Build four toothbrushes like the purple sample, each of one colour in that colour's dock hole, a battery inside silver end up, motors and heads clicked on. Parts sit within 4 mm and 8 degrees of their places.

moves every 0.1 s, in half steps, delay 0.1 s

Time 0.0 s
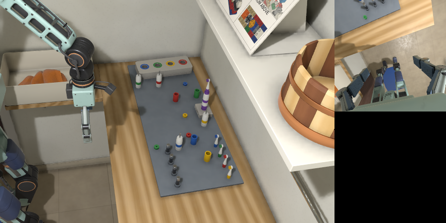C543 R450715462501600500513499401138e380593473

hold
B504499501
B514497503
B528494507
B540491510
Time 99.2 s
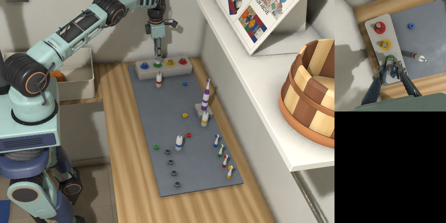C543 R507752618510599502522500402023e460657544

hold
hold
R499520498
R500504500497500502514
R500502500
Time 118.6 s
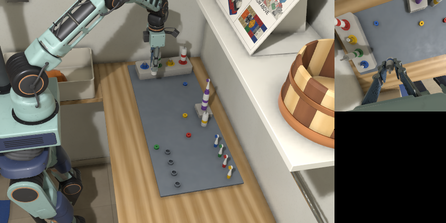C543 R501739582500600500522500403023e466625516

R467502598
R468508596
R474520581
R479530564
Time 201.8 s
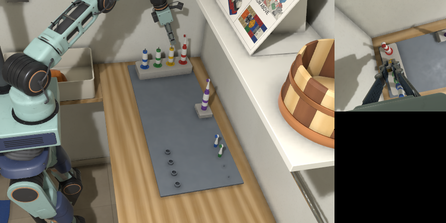C543 R523733622534594508523500403013e453646545

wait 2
R502502499500498500500
R502504499500496500500
R500506500
R500508500
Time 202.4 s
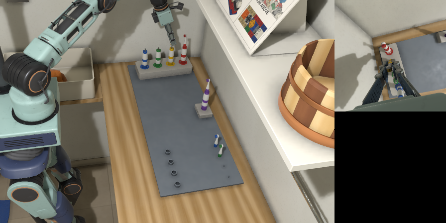C543 R523734622534594509524500403013e453646545

R500510500
R500508500
hold
R500502500
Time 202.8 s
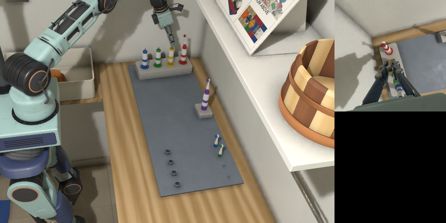C543 R523735622534594508524500403013e453646545

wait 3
R500504500
R500506500
R500508500
R500510500
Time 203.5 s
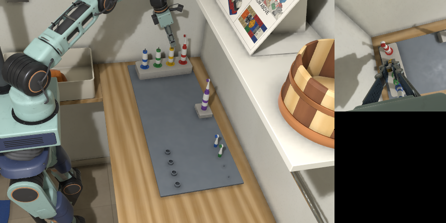C543 R523736622534594509524500403013e453646545

R500512500
R500514500
R500514500
R499514498
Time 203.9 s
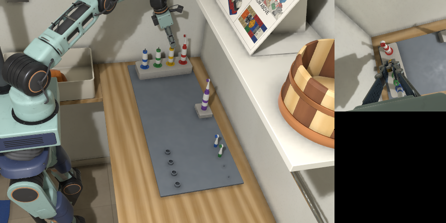C543 R523737622534594509524500403013e453647546

R499516498
R499518498
R499520498
R499522498
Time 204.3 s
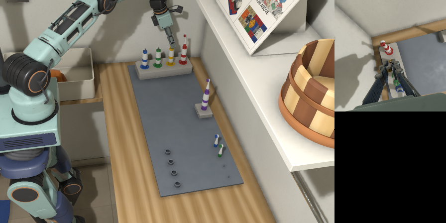C543 R523737622534593509524501403013e453647546

R499526498
R499528498497500502500
R499526498
R498526497
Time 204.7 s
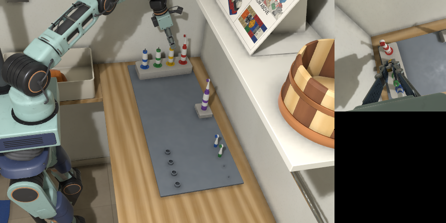C543 R523738622534594509524500403013e453648546

R498528497
R498532497
R498536497
R498538497
hold
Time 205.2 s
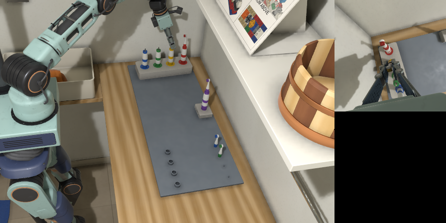C543 R523739622535593509525500403013e453648546

hold
R499522498
R499510498
R500504500
R499502498497500502513
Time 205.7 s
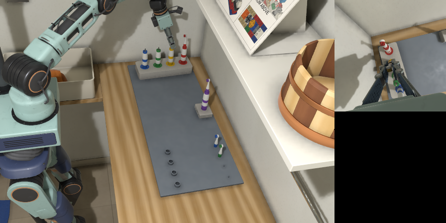C543 R523738622534594509525500403013e453648546

hold
R500500500
hold
R500498500
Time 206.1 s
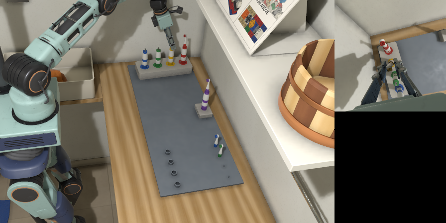C543 R523739622533594507525499403026e453649546

R500492500
R500478500
R500458500
R501440502
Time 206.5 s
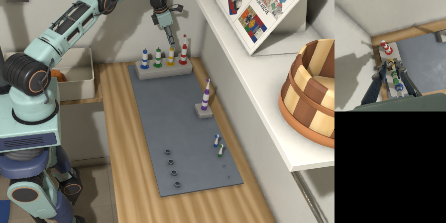C543 R523734622533594507524499403026e453646546

R501430502
R500430497
R499438486
R500454467
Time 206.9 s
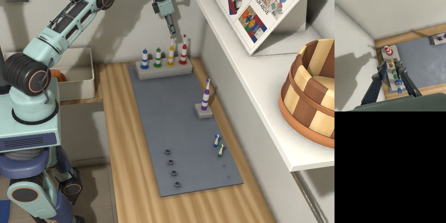C543 R523719621533594508524499403026e452640543

R503470442500500503500
R506480417
R510492401500500503500e506424432
R512500395498500504500
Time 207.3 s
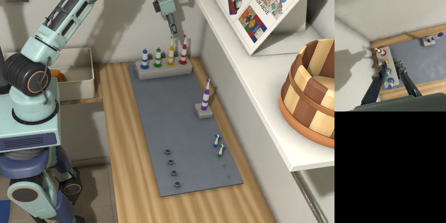C543 R524714604532594508525500403026e451624531

R518508395498502504500
R519514397498502504500
R521518396498500504500
R523520396498500504500
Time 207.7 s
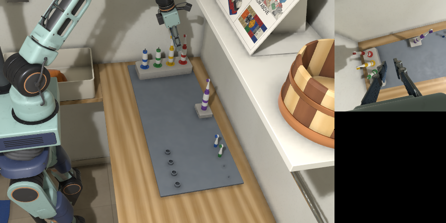C543 R527717582530595507524500403026e452614518

R526522396498502507500
R529524400
R531526400498500504500
R533528402498500504500
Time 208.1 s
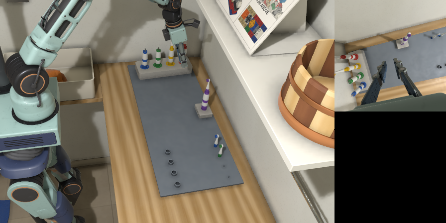C543 R532722562527596506524500403026e455611510

R535526405496502505500
R537528403496502505500
R538530405499500506500
R541530405499500506500
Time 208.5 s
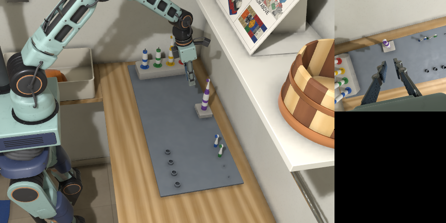C543 R541729538523597505523499403026e462612498

R543528406
R545530407498500504500
R546530409
R549532409498502504500
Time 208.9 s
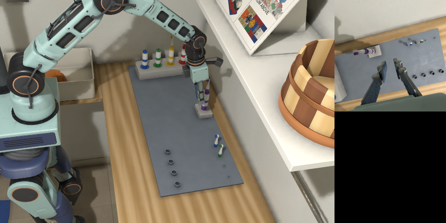C543 R550735517520598504523499403026e470616488

R552532410
R553532411498500501500
R554534416498500501500
R553536421
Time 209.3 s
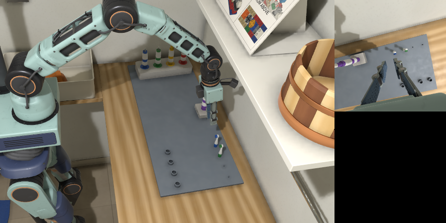C543 R560741500518598503523499403026e476623481

R549538432498500501500
R539536449498500501500
R522532470
R512528486
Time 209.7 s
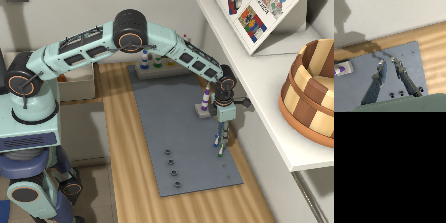C543 R570750486516599502523499403026e484636474

R504516495
R502506499
hold
hold
R500508500502502499500
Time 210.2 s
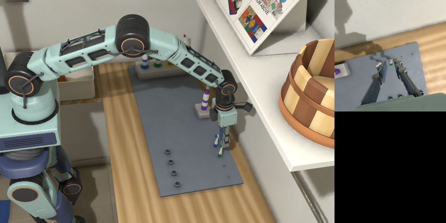C543 R570752485516599502523498403026e485637473

R500518497
R499534498502500499500
R500548500
R500560500
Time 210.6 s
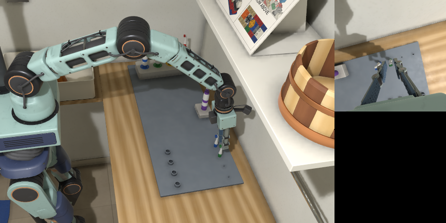C543 R570756485517598503522499402026e486639473

R502562499
R500552500
R500536500
R500518500
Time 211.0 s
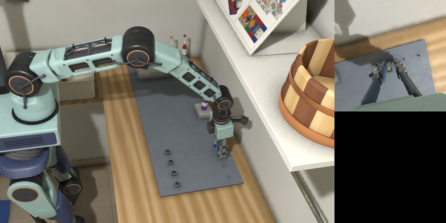C543 R571770485517598503522499403026e490648473

R500508500
hold
hold
R500498500500500500474
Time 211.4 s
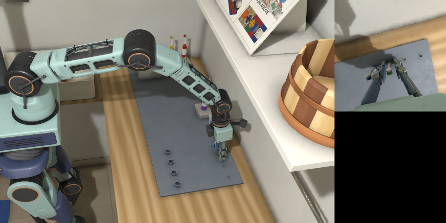C543 R571772485517598503522499403026e490649473

hold
hold
hold
hold
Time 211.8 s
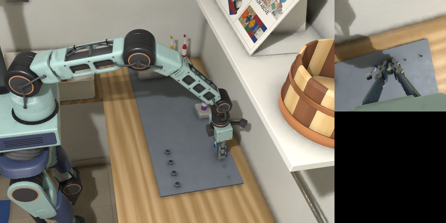C543 R571771485517598503522499403013e490649473

R500500500
hold
hold
R500490500
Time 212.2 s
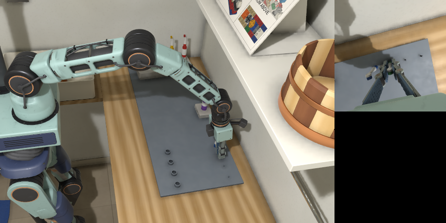C543 R571771485517598503522499403013e490649473

R500478500e494486492
R500458500
R498440501
R496424511
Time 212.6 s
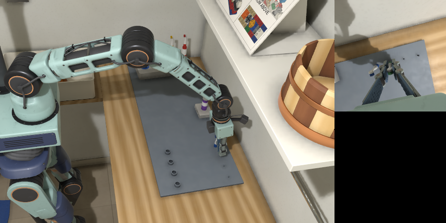C543 R570763485518598503522499403013e488643472

R490420523
R479424544
R468432563
R461442578
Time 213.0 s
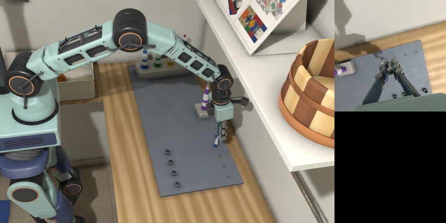C543 R566746494518598503522499402013e481631477

R458452586
R457464589
R455468593
R454472594
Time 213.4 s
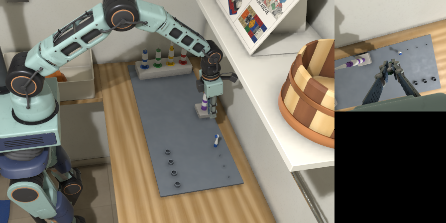C543 R557737514518598503522499402013e474622487

R455474593
R454478594
R452480595
R452482595
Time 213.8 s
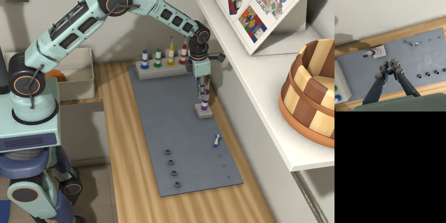C543 R548733532518598503522499402013e470619495

R454482594
R455484595
R454486594501498502500
R453486597
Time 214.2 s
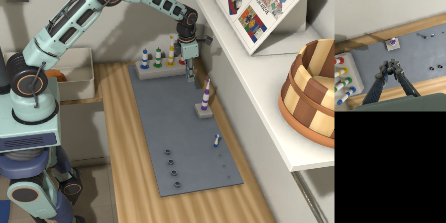C543 R537729556517598503523499403013e463617508

R452488595e483508541
R453488597e485512542
R452490595e483514546
R452492595e482518549
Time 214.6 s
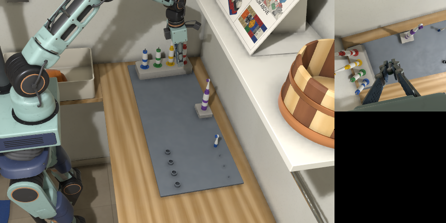C543 R528726574517598504523500403013e460619515

R452496598e482524552
R452498598e483530553
R452502595
R454506594
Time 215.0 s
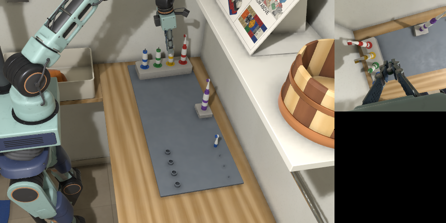C543 R518725596517599504523500403013e457624527

R457512591
R463522579
R469530562
R481530537
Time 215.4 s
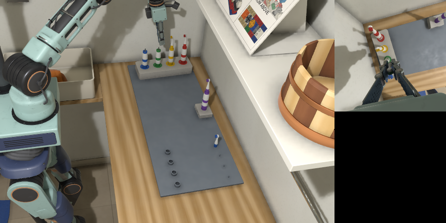C543 R509729614517599503523500403013e453635539

R492526519
R499516506
R500508500
hold
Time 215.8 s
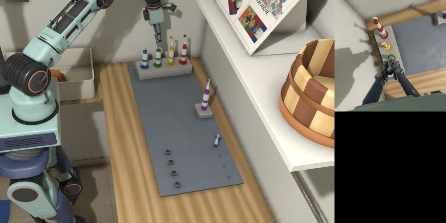C543 R507734618517598504523500403013e452640543

R500500500
hold
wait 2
R500502500500502503500
R503506500
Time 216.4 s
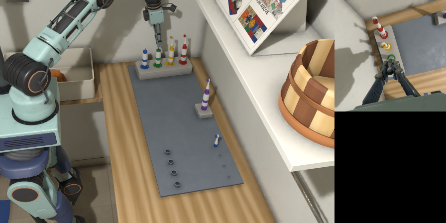C543 R507734618516599504522500403013e453640543

R503510500500502503500
R500510500
R500508500
R500508500
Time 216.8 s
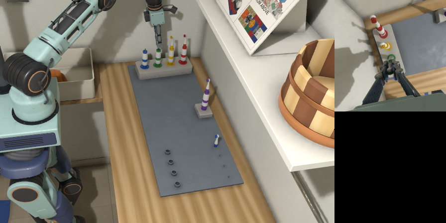C543 R507736618515599504522500402013e454642543

hold
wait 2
R500502500
R500506500
R500508500
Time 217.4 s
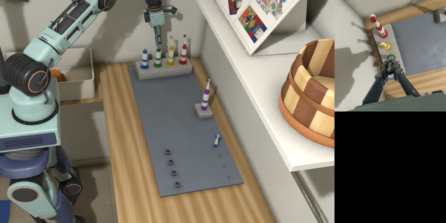C543 R507736618515599504522501402013e454643543

R500510500
R500512500497500500500
R499514498
R499518498
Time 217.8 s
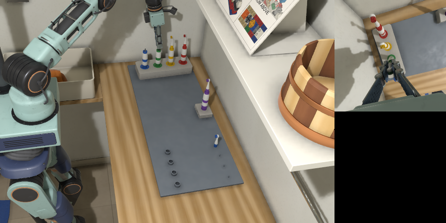C543 R507737618516599503521500402013e453643544

R499520498
R499520498
R497520500
R497522500
